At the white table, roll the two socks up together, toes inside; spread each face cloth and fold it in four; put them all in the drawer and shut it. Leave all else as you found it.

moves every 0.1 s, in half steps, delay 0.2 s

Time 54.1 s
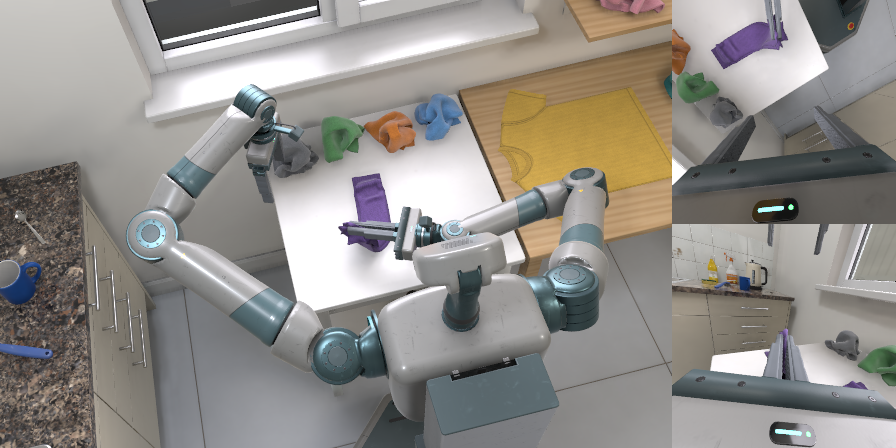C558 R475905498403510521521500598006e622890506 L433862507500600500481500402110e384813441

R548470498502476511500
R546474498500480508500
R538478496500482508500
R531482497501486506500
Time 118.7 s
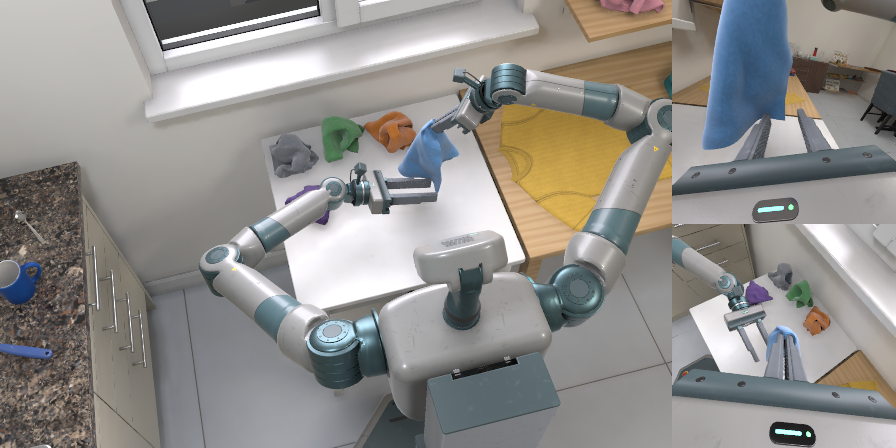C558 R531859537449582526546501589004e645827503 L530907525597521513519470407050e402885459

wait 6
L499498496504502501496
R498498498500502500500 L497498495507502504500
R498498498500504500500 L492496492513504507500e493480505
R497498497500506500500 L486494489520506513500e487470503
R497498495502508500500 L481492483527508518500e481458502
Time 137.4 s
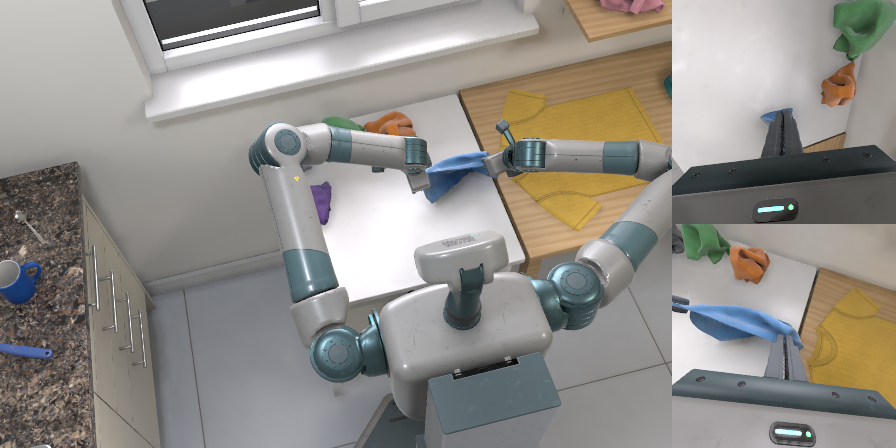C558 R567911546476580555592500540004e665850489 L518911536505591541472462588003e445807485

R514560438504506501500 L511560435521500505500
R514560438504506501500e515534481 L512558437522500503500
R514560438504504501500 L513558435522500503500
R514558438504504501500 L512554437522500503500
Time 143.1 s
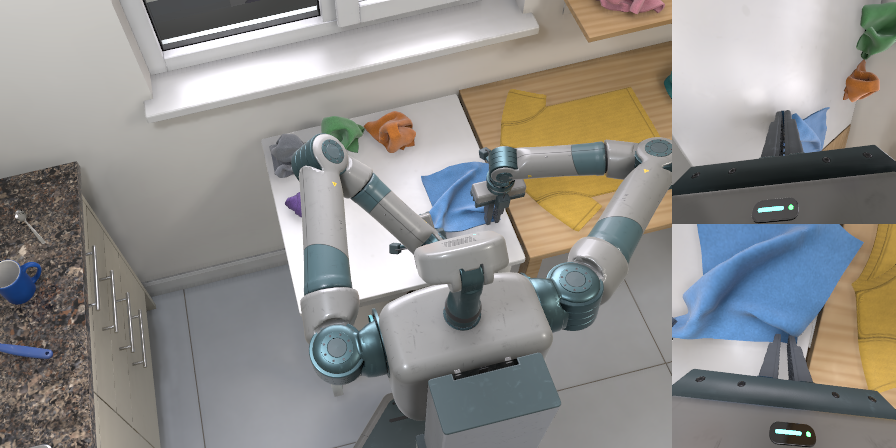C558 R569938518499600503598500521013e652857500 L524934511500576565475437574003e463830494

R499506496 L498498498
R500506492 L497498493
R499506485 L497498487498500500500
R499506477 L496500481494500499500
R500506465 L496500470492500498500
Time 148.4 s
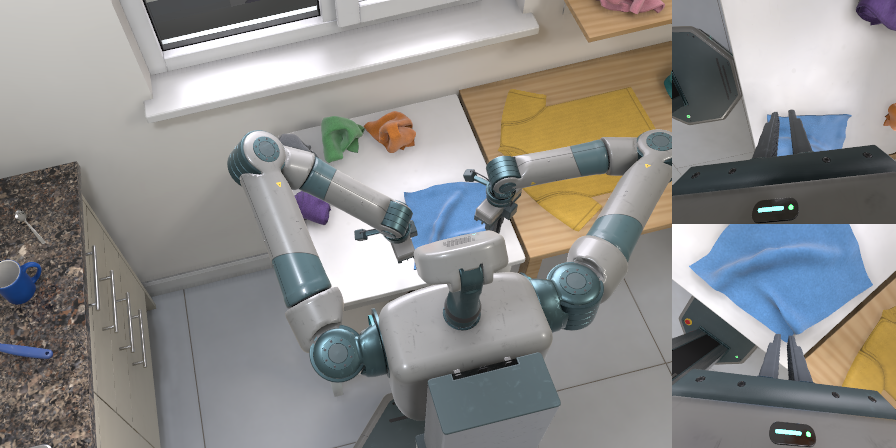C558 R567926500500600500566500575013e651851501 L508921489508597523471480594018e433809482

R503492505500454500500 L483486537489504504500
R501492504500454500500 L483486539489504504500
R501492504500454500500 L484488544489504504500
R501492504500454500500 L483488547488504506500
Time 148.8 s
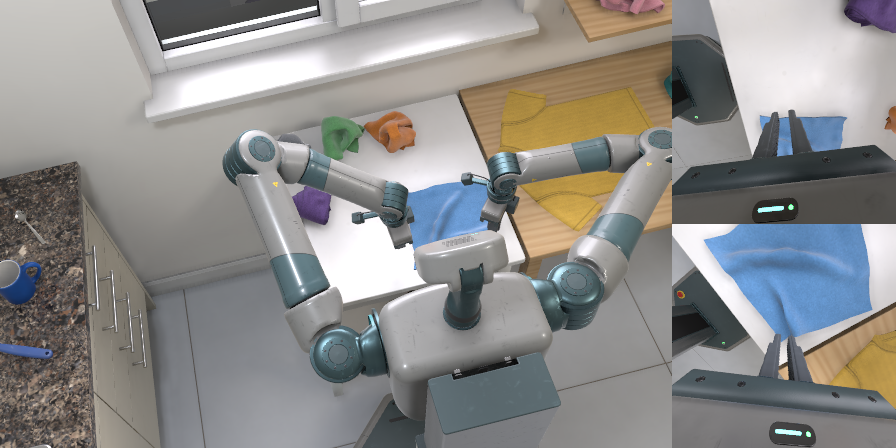C558 R567925502500600500545500590013e651849501 L506919495507598516473486595018e431805480

R501494504500454500500 L482490551490504506500e503504503
R503494507500454500500 L481490555490504506500e503508505
R501496506500452500500 L481492557491504504500e505514507
R501496506500452500500 L480492561489502504500e504520509
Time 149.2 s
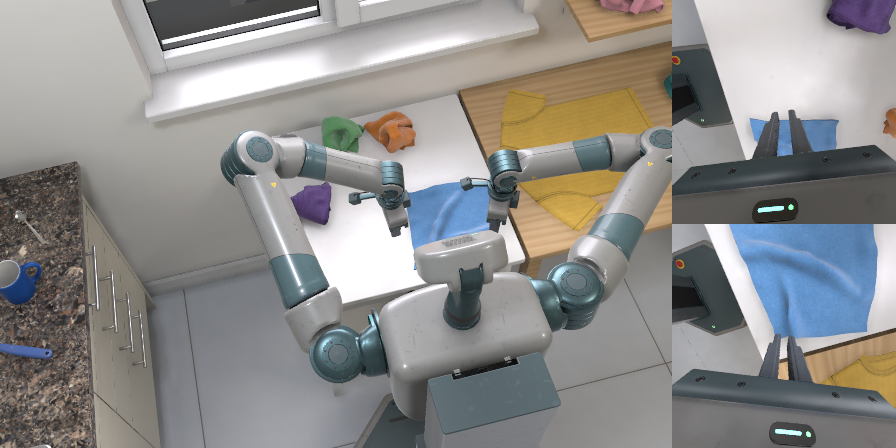C558 R568924503500600499520501598013e652848501 L503917503504599510475492597018e430805479

R501496504502454500500 L480494561489502504500
R501496504502460500500 L483496558491502504500
R502496502500466498500 L487496548493502505500
R500498500500476498500 L490498535495502503500
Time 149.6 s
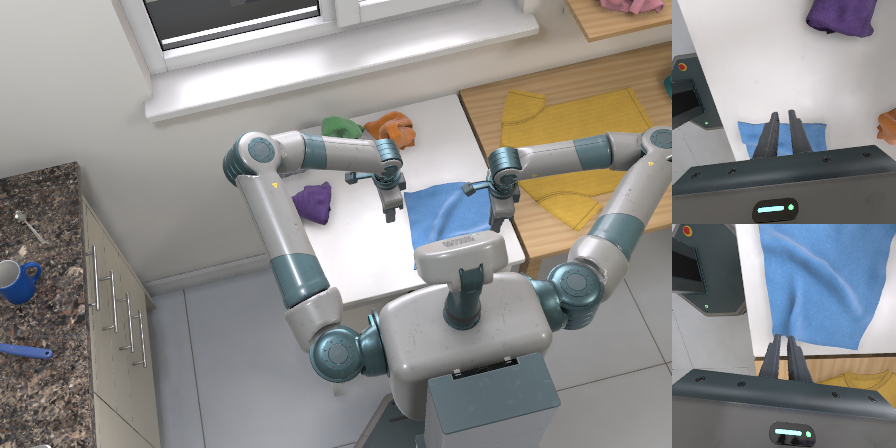C558 R568924504500600500493500600013e652848500 L500916513502600503477498597018e431807480

R500498500500484500500 L493498523
L493498513
R498498498500496500500
hold
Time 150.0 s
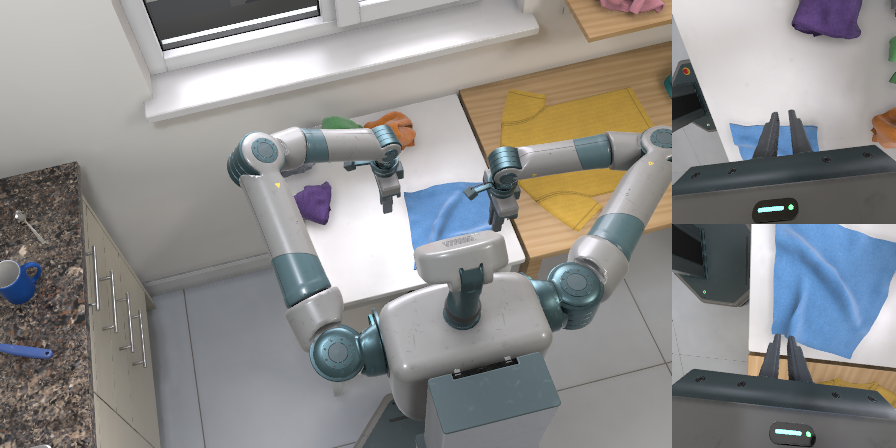C558 R568924505500600500480500598013e652847500 L499916520500600500478500598018e432810482

hold
hold
hold
R498500500500500500540
R496502501500500500540
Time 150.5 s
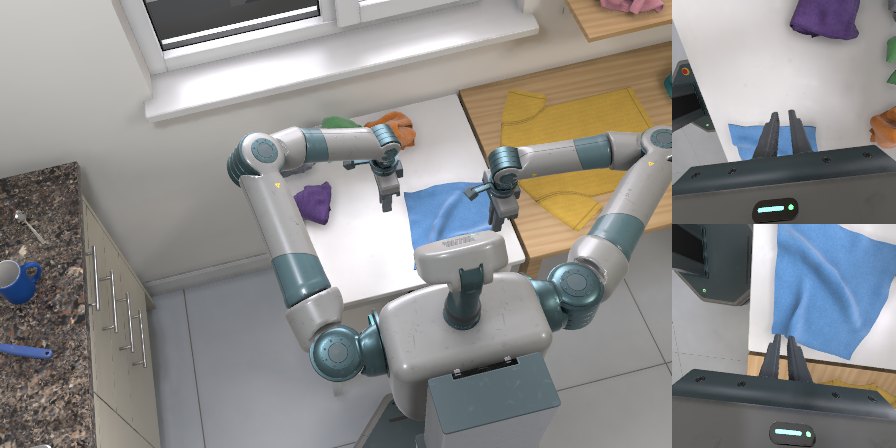C558 R568924505500600500478500598013e652847500 L498916520500600500478500598018e432811482

R491506504500500500540
R484512507
R479518510
R477526513e476508517
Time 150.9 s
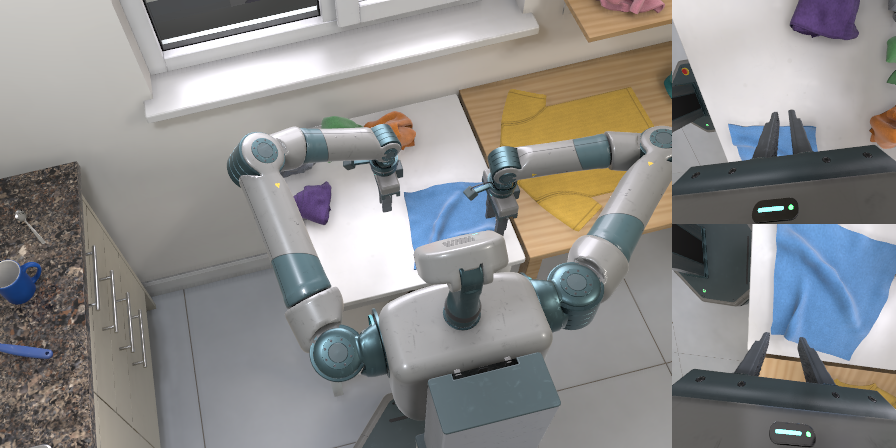C558 R568924505500600499478501598054e652848501 L498916520500600500478500598018e432811482

R479532512e476514515
R484538509e481516512
R489540504
R494542501
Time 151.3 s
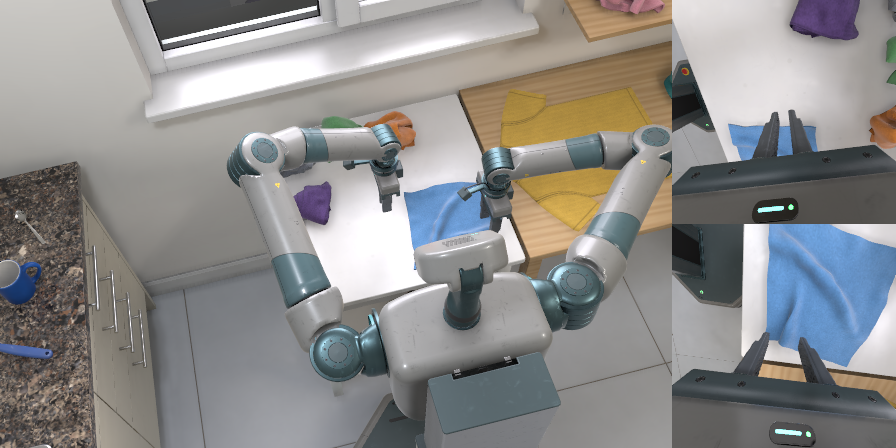C558 R565928507500600499478501598055e648849503 L498916520500600500478500598018e432811482

R497536497
R498532498
R498522498
R498514498
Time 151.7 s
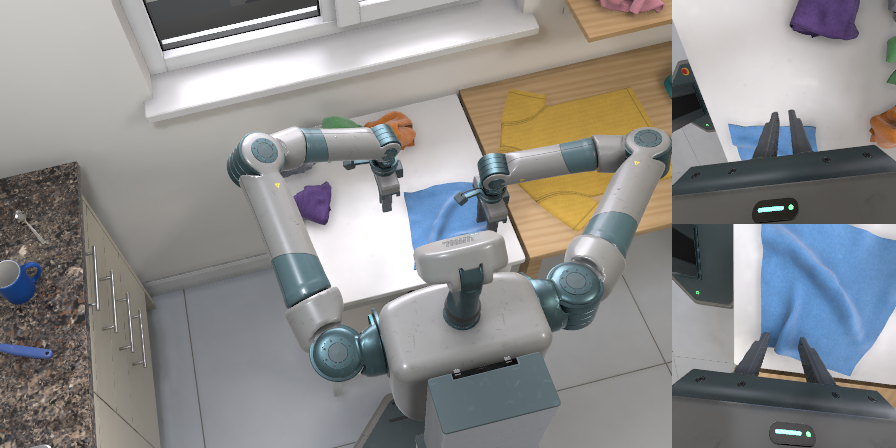C558 R563935508500600499478501598055e646853504 L498916520500600500478500598018e432811482

R498506498
hold
hold
R498504498500500500540
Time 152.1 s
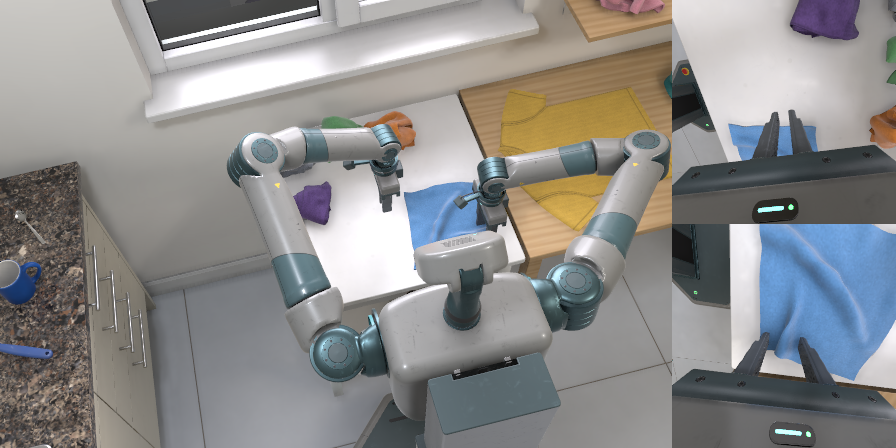C558 R563938508500600500478500598054e646855504 L498916520500600500478500598018e432811482

R498504498500500500540
R498504498500500500540
hold
hold
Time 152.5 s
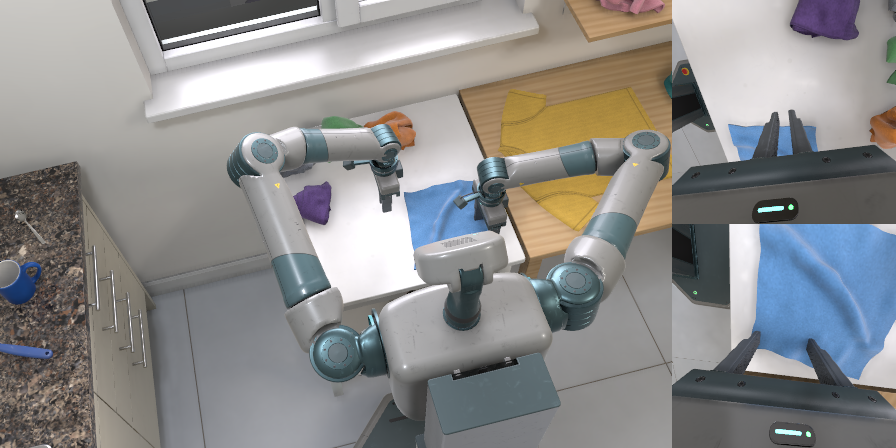C558 R563938508500600500478500598093e646855504 L498916520500600500478500598018e432811482

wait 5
R500498500 L503500503
R500490500 L506500510500502500500
R501472506 L515504524
R501454515 L523506536500504500500
R504442536498504500500 L535512547498506500500e549532529
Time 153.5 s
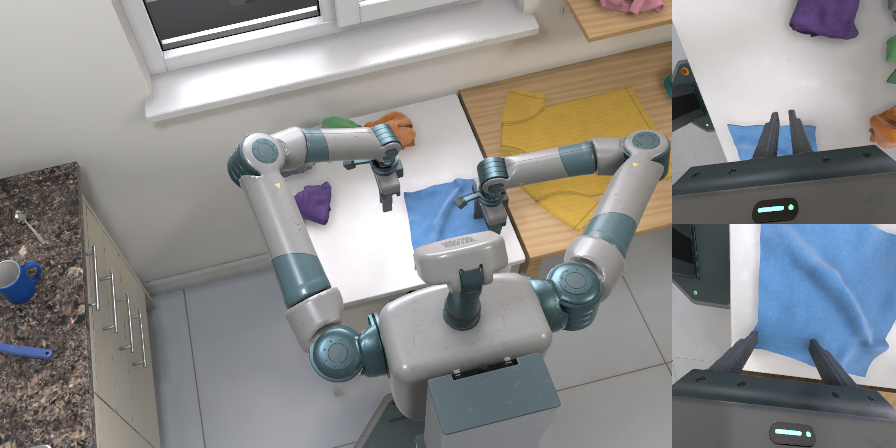C558 R563937508500600500478500598096e646854504 L499916521500600500478500598018e432811482

R508442557496506499500 L541518552496508499500e560540534
R509452580494508499500 L543522553494508499500
R507464594494510499500 L541524546494506499500
R504476599492510498500 L536524541494506499500
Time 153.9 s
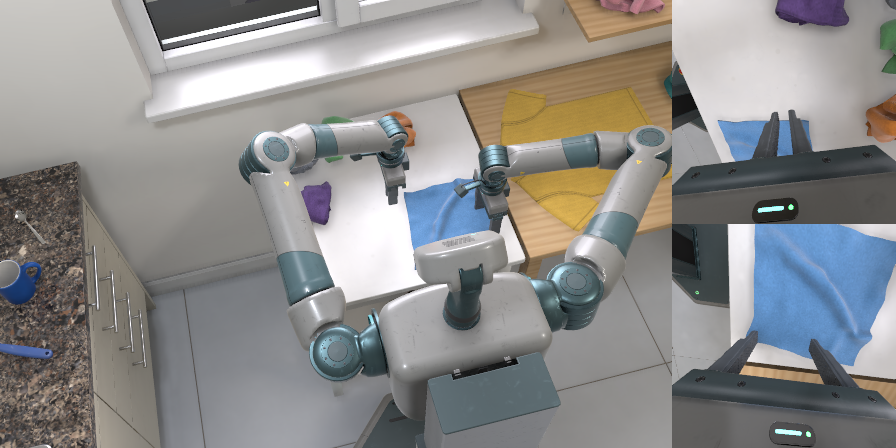C558 R564930513500600499480501598096e647850504 L504918528500600499481501598018e439815486

R501486603494510499500 L533526536494506499500
R499496602494508499500e460496524 L533528536494508499500
R496508600494508499500 L531530534494508499500
R494512589494506499500 L528528529494508499500
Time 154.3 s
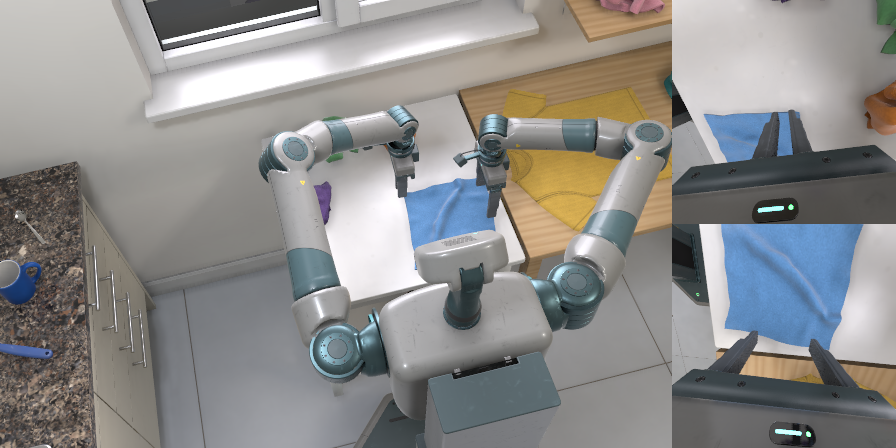C558 R565925529501600494485506599096e644848506 L510922535500600494485506599018e447822490

R494516572496506499500 L519524523496506499500
R493514550498504500500 L513516513
R495510532 L508510508500502500500
R496504516 L504504501500502500500
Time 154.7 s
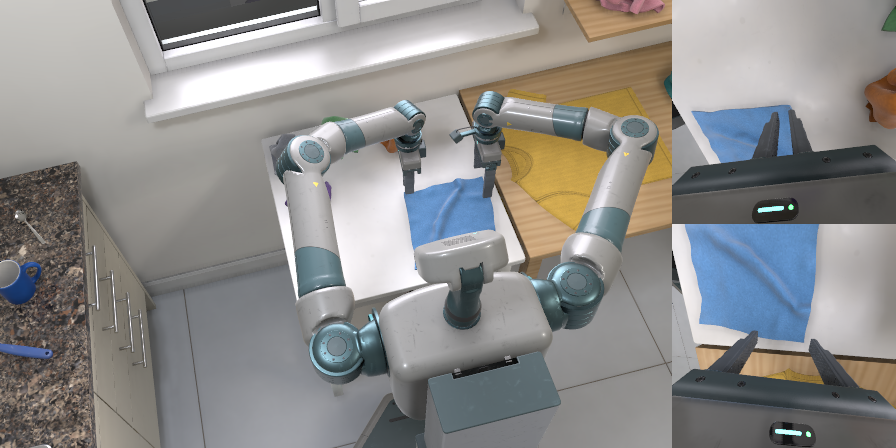C558 R565927544501599490489510599096e638848509 L515927541501600490489510599018e455830493

L502500500
hold
hold
hold
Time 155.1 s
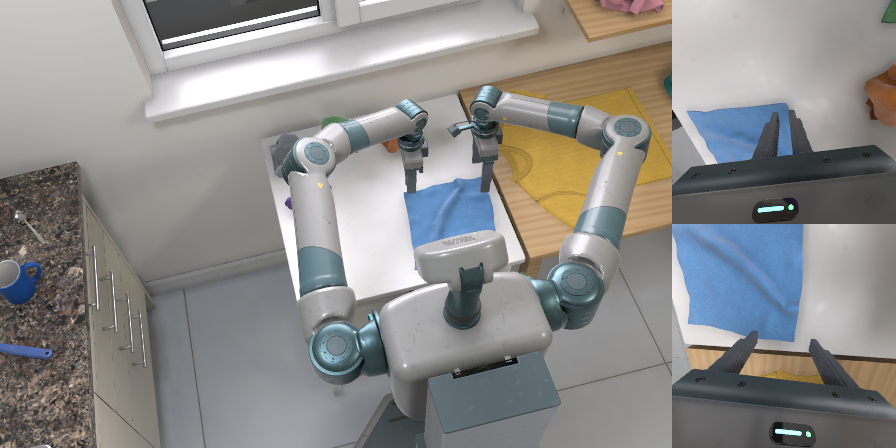C558 R564929548501599489490511599096e635849511 L516929542500599489491511599018e457832494

R498498498500500500460 L498498498500500500515
R498498498500502500460
R498498498500502500460
R498498498500500500477
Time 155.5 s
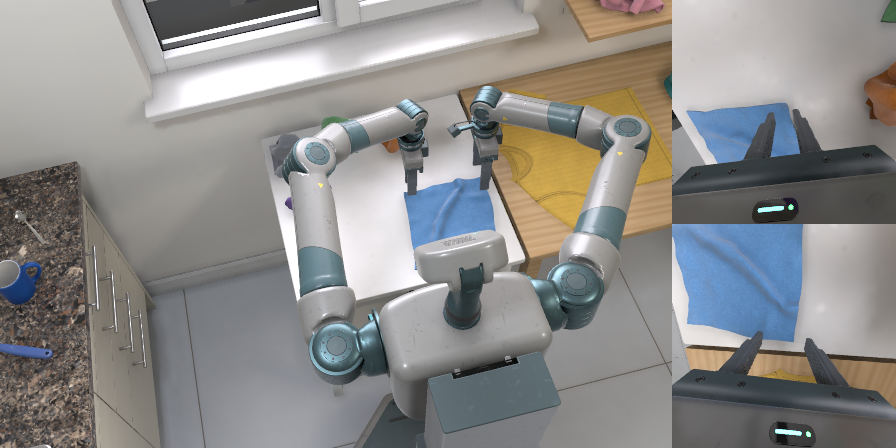C558 R564929549501599490490511599063e635849511 L516929542500599489491511599033e457832494

hold
hold
hold
hold
L498500498
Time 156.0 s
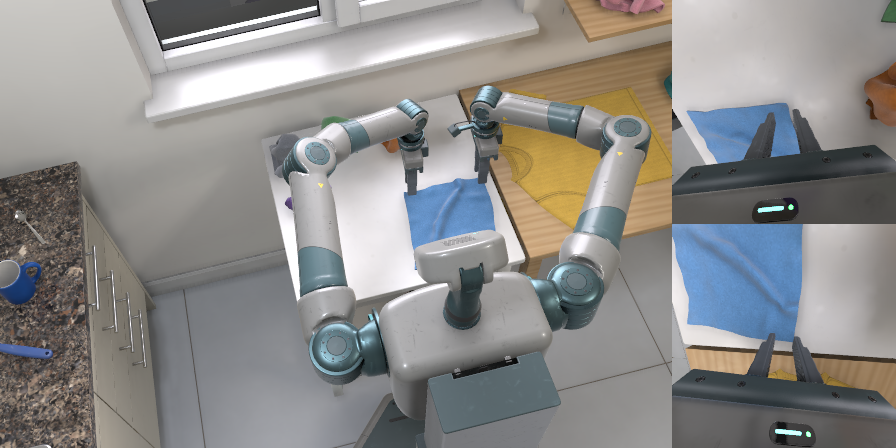C558 R564929549501599489490511599033e635849511 L516929542500599489491511599033e457832494

R498502500 L498502498
R498508500 L499508496500498498500
R498514500500498498500 L497514493
R496520499500496498500 L498520491500496500500e502512500
R496526499 L498526491500496500500e504514501
R496530499500496500500 L498530489500494500500
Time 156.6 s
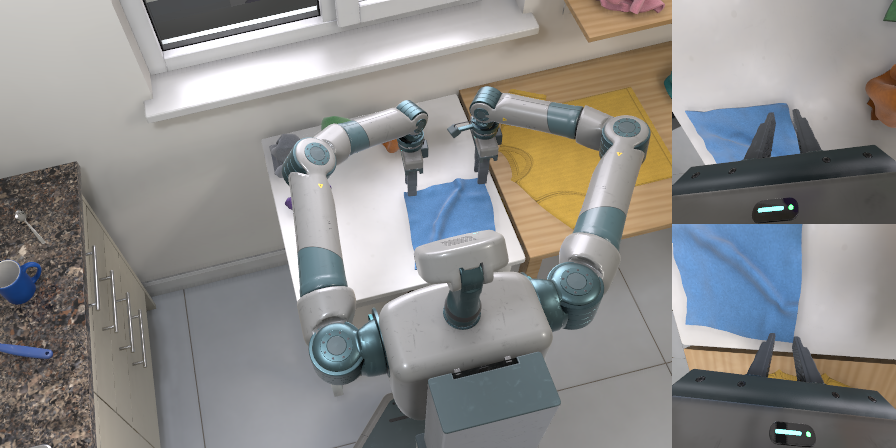C558 R564930549501599489490511599033e635850511 L516930542501599489490511599033e457833494

R496530499500496500500 L498532491
R496526499500494500500 L498528491500496500500
R496520499 L497522493500496500500
R497516497 L499514494
